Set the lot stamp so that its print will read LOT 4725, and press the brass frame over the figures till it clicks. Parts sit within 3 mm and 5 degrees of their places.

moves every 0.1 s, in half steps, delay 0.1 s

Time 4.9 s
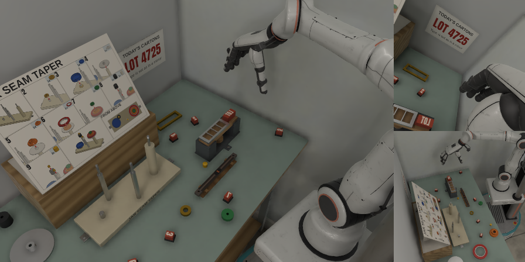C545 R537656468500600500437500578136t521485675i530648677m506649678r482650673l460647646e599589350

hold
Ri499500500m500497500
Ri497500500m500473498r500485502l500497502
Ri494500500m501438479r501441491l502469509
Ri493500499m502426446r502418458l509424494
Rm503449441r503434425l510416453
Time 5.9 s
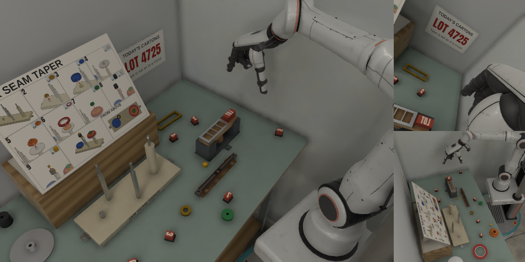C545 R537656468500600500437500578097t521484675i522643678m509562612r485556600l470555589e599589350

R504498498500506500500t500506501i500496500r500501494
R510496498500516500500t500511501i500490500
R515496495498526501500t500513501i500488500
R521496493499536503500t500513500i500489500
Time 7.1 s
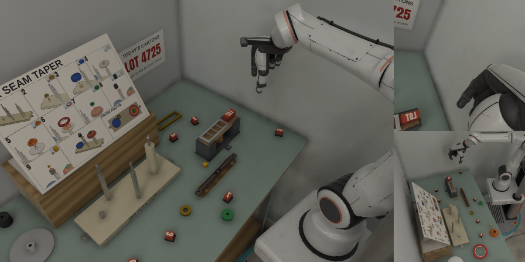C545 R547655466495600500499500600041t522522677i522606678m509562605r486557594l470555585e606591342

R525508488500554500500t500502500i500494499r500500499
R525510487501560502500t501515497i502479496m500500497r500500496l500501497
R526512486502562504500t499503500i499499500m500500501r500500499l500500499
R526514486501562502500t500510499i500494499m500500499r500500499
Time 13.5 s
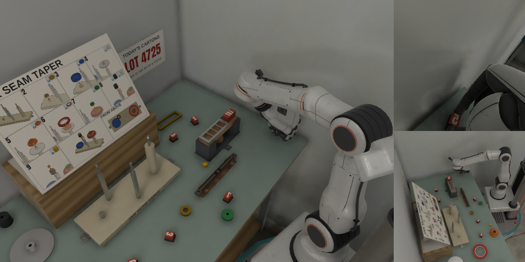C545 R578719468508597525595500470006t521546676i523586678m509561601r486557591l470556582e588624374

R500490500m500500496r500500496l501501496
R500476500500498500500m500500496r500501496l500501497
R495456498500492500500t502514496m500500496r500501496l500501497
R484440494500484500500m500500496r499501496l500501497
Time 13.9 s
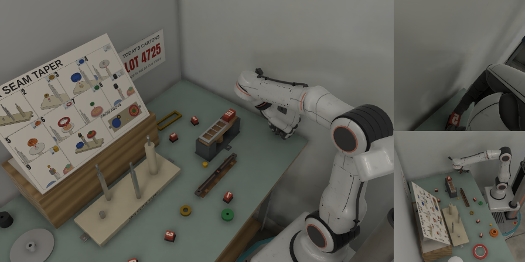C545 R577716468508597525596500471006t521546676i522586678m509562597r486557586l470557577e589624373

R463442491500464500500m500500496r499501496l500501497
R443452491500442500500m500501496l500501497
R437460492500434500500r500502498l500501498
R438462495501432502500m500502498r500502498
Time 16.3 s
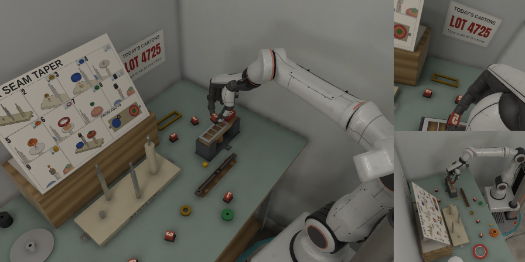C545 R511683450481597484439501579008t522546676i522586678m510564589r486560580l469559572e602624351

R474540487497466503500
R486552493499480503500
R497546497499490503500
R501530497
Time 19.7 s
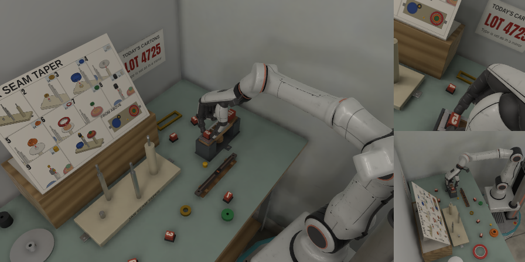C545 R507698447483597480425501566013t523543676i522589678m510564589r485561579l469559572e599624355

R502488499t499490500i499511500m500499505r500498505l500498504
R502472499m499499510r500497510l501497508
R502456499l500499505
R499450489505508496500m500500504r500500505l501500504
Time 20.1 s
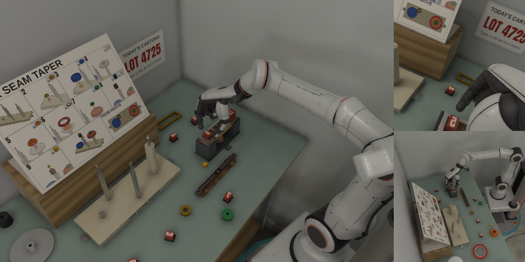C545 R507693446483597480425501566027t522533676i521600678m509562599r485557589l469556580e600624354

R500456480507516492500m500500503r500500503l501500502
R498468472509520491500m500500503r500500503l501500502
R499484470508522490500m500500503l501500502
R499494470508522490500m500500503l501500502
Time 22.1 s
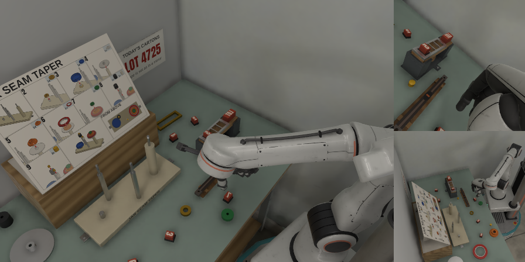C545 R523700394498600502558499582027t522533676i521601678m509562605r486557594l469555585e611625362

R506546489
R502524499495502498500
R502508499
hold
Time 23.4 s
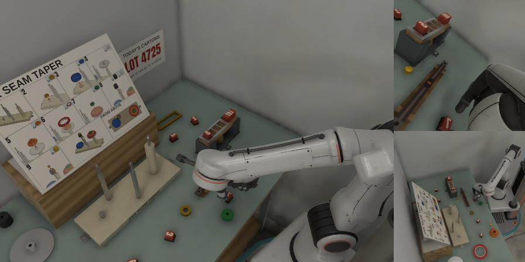C545 R523714394500600500561500579020t522537676i521595678m509562605r486557594l469555585e606624362

R502526504t499500500i500499500m500500501r500500499l501500500
R503512501t500505499i500495499m500500499r500500498l501500499
R502502499t500500501i499502501m499500501r500500501l500500501
Rt500503500i500497500m499500500r500501500l501500500
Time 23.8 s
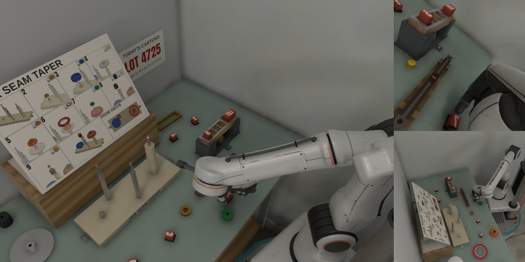C545 R523719395500600500562500579015t521540676i522591677m509561604r486557593l470555584e605624362

Rt500498501i500503501m500500501r500500501l500500501
hold
Ri499502500
hold
R501498502
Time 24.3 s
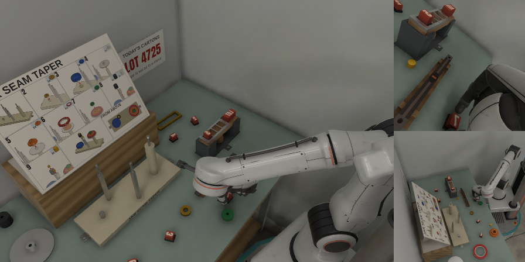C545 R523719395500600500562500579017t521539677i521594678m509561605r486557594l469555585e605624362

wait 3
Rt500506500i500495500
hold
Rt500506500i501494500
Rt500502499i500498499
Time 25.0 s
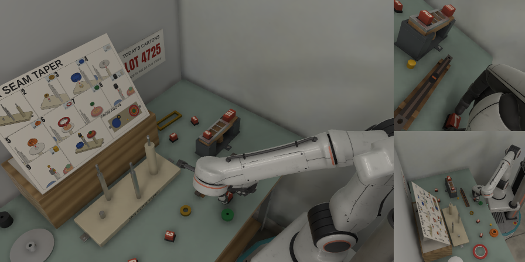C545 R523719395500600500562500579011t522543677i522590678m509561605r486557594l469555585e605624362

Rt500507498i501493498m500500498r500500498l501500499
Rt501512497i502488497m500499495r500500496l501501496
Rt501515496i502486496r500500496
Rm500500495r500500496l501501496
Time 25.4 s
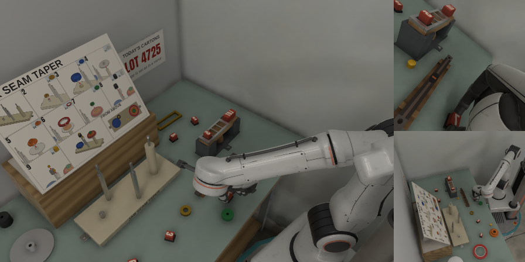C545 R523719395500600500562500579006t522546676i523586678m509561602r486557591l470556582e605624362

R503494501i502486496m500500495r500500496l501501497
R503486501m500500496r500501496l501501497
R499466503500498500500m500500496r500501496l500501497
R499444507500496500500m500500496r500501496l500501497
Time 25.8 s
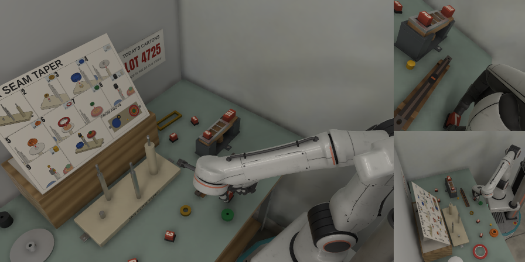C545 R523716395500600500561500579006t521546676i523586678m509561596r486558586l470557578e606624362

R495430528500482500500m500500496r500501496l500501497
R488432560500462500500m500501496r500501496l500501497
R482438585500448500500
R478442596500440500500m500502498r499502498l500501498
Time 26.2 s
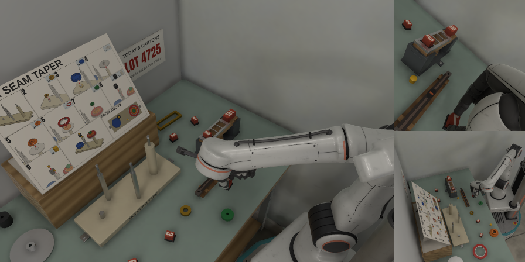C545 R521704402500600499549500587006t521546676i523586678m510562592r486559582l469559574e611625360

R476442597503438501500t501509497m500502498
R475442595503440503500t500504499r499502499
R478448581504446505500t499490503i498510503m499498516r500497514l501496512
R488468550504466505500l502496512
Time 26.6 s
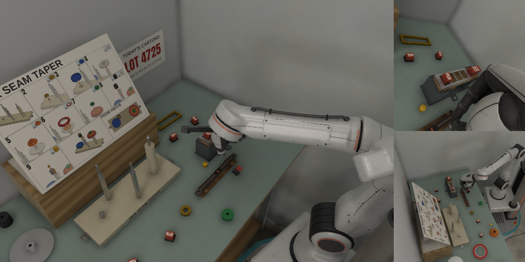C545 R516690424502600498501502600000t522557673i524576675m510564589r486560580l469559573e615626353

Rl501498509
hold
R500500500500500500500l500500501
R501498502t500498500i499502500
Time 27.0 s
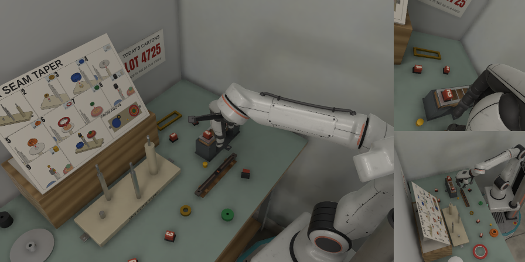C545 R514688428501600500491500600004t521548676i522585678m509561605r486557594l470556584e616626352

R500494509500492500500t500493500i499507500
R498486519500482500500t500487500i499512500
R494480531498470501500t500486500i499515500
R493478538499462503500
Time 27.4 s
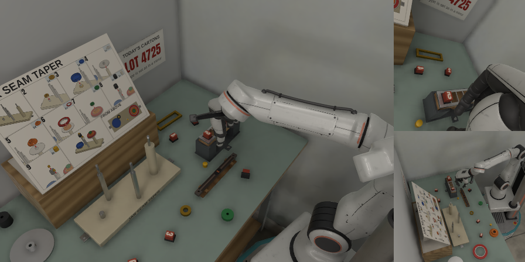C545 R514686431502600499481502598019t521538676i522594678m509562605r486557594l470556585e614626351

R496478539500458504500
R501482535501462506500
R504486529500466509500
R508490523498468510500
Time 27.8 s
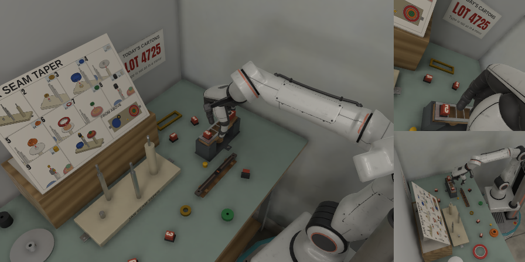C545 R513682438500600498453502588029t521531676i521602678m509562605r486557594l470556585e612626347

R514494516496472511500
R518496511494474511500
R523500507493476510500
R525504502492476510500
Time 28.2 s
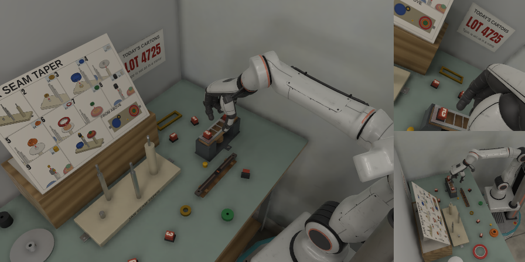C545 R515681441494600493435501576029t521531676i521602678m509562605r486557594l470556585e609626344

R529510496490476511500
R533514491490476511500
R539520484489476509500
R543526478487476510500
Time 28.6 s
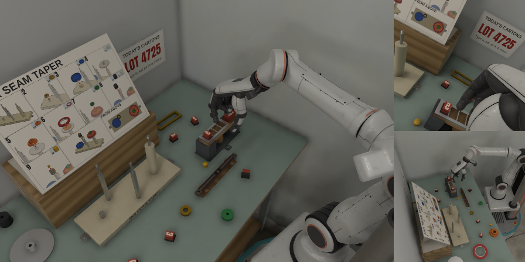C545 R522683439489598485422500562029t521531676i521602678m509562605r486557594l470556585e605626341

R545532473484474509500
R548538471482472508500
R549548473480472509500
R550556475477470508500
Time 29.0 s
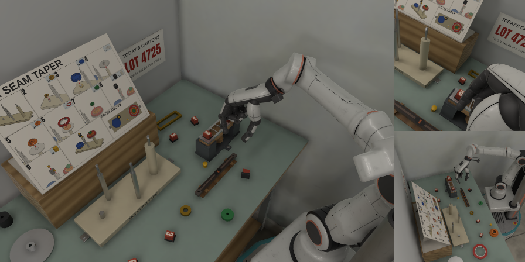C545 R530689434486595474412500548029t521531676i521602678m509562605r486557594l470556585e601626341

R547566478475468507500
R543574484474470505500
R531572490479478503500
R514558496489490501500
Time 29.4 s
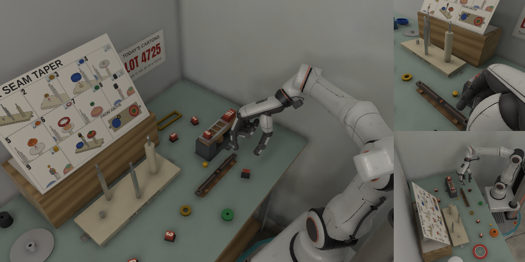C545 R541704428487588454403499526029t521531676i521602678m509562605r486557594l470556585e595623356

R504534498
R501514497
hold
hold
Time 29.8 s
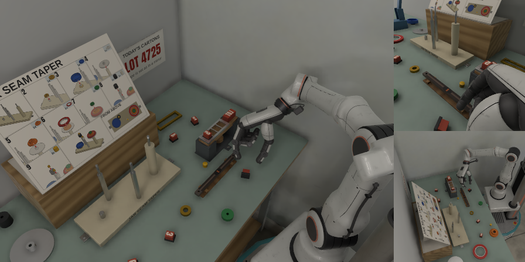C545 R542710427488586451403499523029t521531676i521602678m509562605r486557594l470556585e595623359

hold
R497512493500498500500t500504500i500497500
R493524484t500505500i500496500
R492536477i500496500
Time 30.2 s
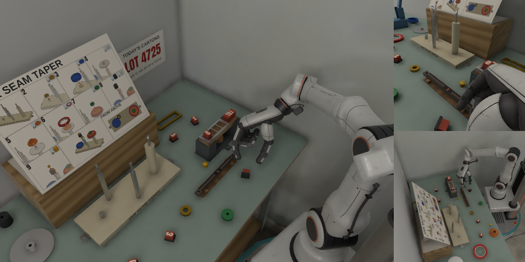C545 R541712426489587451403500522026t521533676i521601678m509562605r486557594l470556585e595623359

R493540475t500503500i500496500
R494534478t500503500i500496500
R498522486t500499500i500499500
R499512494t500503499i500496499m500500499r500500499l500500499
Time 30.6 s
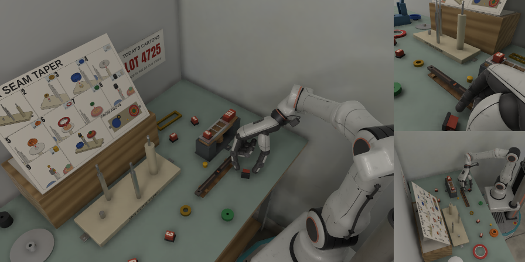C545 R540720422489586451402500522020t521538676i522597678m509561605r486557594l470556585e595623358

Rt500501500i500498500m500500501r501500500l501500500
Rt500502500i500497500m500501500r500500499
Rt501507499i501493499m500501497r500501497l500500497
Rt501508499i501492498m500500495r500500496l501500496
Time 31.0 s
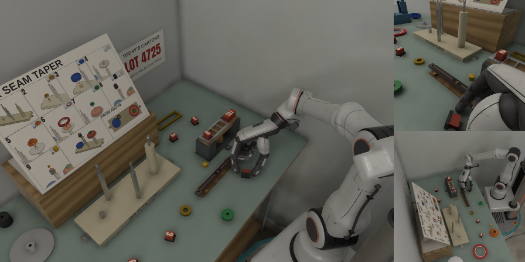C545 R540721421489586451403500522018t522539676i522595678m509561605r486557593l470556584e595623358

Rt500509498i500491498m500500495r500500496l501501496
Rt499496501i498504501m500500504r500500503l500500503
Rt499497501i499504501m500500505
Rt500502500i500498500m500500501r500501500l500500501
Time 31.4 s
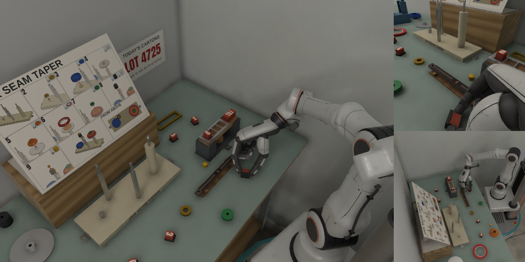C545 R540721421489587451403500522011t522543676i522591677m509562603r486557592l470556583e595623358

Rt501510498i502489498m500500495r500500496l501501496
Rt500500501i500501501m500500502r500499501l500500501
Ri499503501
Rt500503499i500498499m500500501r500500501l500500501
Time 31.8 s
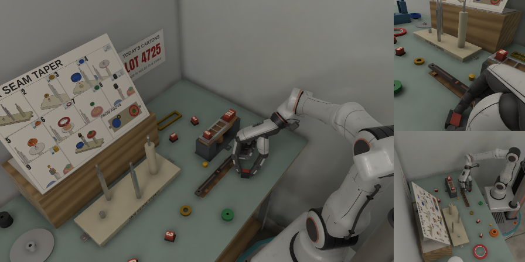C545 R540721421489587451403500522009t522545676i522590678m509561603r486557592l470556583e595623358

Rt501511497i501489497m500500495r500500496l501501496
Rt501511497i501489497
Rm500500495r500500496l501501496
R502496499m500500496r500500496l501501497
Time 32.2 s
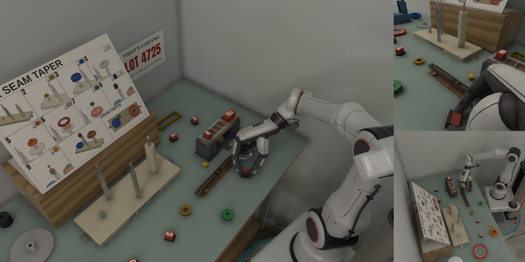C545 R540721421489587451403500522006t522547676i522587677m509562600r486557589l470557580e595623358

R502488499m500500496r500501496l500501497
R500476500m500500496r499501496l500501497
R494456496m500500496r499501496l500501497
R484440490500502500500m500500496r500501496l500501497
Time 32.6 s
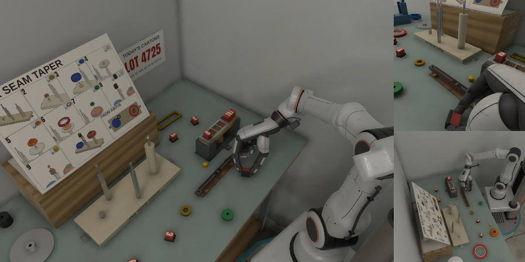C545 R540717421488587451403500522006t522547676i522587677m510562594r486558584l470558576e596623355

R456440472498506501500m500501496l500501497
R426450453496512500500r500502498
R408466443496514500500m499502498r499502499
R398474441501514502500
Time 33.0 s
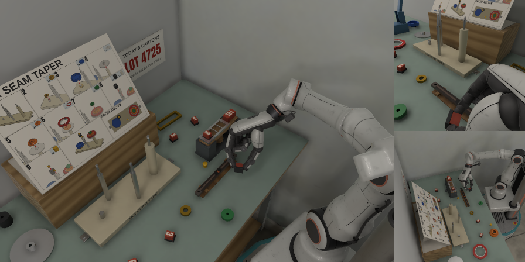C545 R528706414486586451404501528007t522547676i522587677m510563590r486559580l469559573e601625345

R390482447507512501500m500501499r499502499
R386488453511512499500
R398494465516512497500
R415494473523510494500
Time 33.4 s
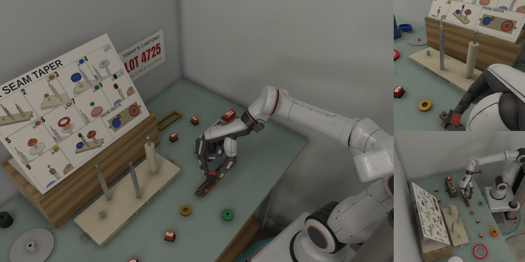C545 R504703403485589456406502535008t522547676i522587677m509564589r485561579l469560572e609626345

R430494477527510492500
R445496481528510494500
R460496481526508495500
R473494484525508493500
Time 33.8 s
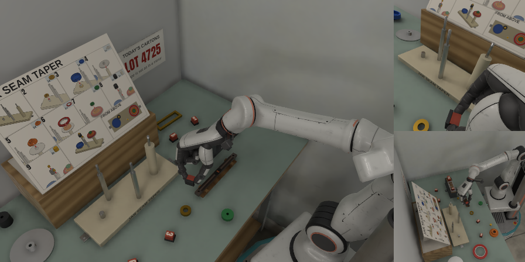C545 R490702399490596475409502541008t522547676i522587677m509564589r485561579l469560572e614626350

R481494482524508491500
R487496482524508489500
R494498483522510490500
R498498481522510490500
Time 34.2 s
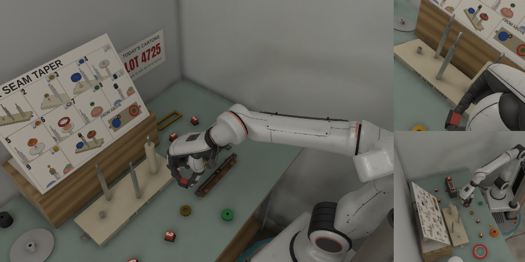C545 R487702396497600493412501547008t522547676i522587677m509564589r485561579l469560572e617626354

R505498478521512488500
R509498476522514486500
R513502470525518482500
R515504467526520479500
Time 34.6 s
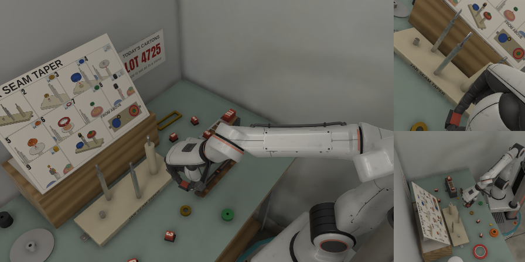C545 R488701392506599510417499556008t522547676i522587677m509564589r485561579l469560572e616626360

R516506464526524475500
R520506462525526473500
R521510460524528471500
R523512459522528472500
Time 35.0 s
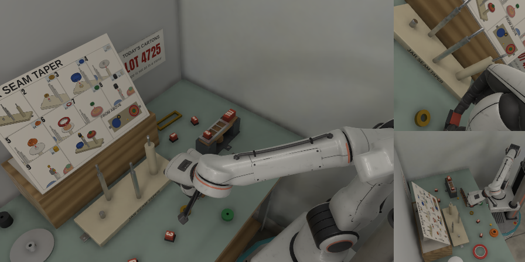C545 R492701386522594524428499569008t522547676i522587677m509564589r485561579l469560572e607624364

R521514455521530468500
R523516454520532467500
R522520452517532466500
R523522454515532465500
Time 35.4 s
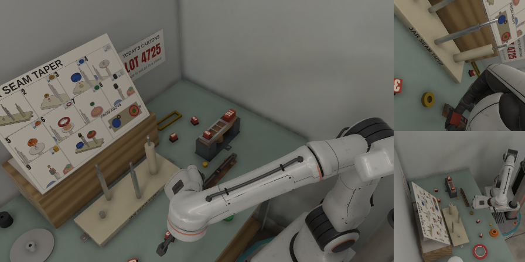C545 R499703376548582532447498585008t522547676i522587677m509564589r485561579l469560572e582624358

R523526454513532466500t499510498
R521534455511532466500
R515548467507524473500
R510558482502516481500
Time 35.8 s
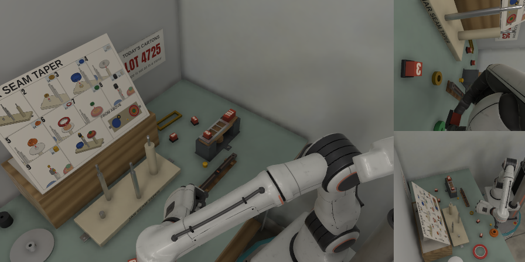C545 R504708366570566527466498594007t521547676i522587677m509564589r485561579l469560572e563630351

R506548493499508489500
R504528498
hold
R503502501t502510497
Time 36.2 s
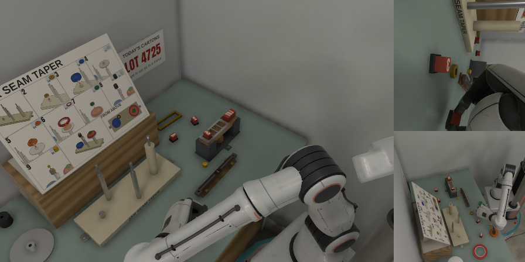C545 R505717364576561524471499596007t521547676i522587677m509564589r485561579l469560572e558632350

hold
hold
R501502502
R501506502
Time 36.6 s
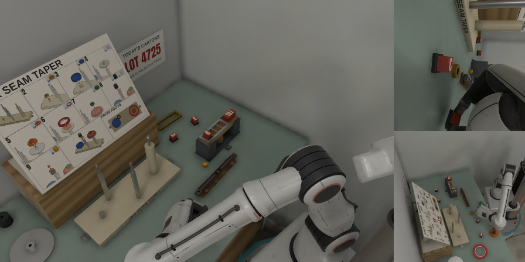C545 R505717364576561523471500596007t521547676i522588677m509564589r485561579l469560572e558632350

R503510501
R502510499
R502510499
R501510502
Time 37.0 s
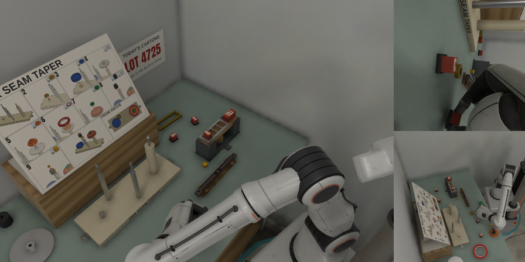C545 R505719364576561523471500596007t521547676i522588677m509564589r485561579l469560572e557632349

R503510501
R503498501
hold
hold
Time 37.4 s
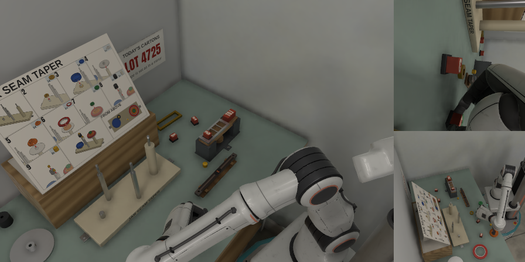C545 R505720364576561523471500596007t521547676i522588677m509564589r485561579l469560572e557633349

hold
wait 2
R497502499
R493506499t501508498i501493498
Rt501507498i501494499
